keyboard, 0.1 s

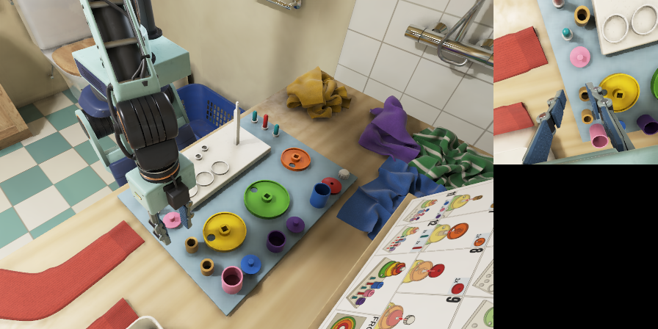R -123 552 327, 0 100 0, 69 0 72, 42. Base. Camera 634, 3 74 68, 100 -4 0

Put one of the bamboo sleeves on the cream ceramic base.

> d2 r3 s1 q5
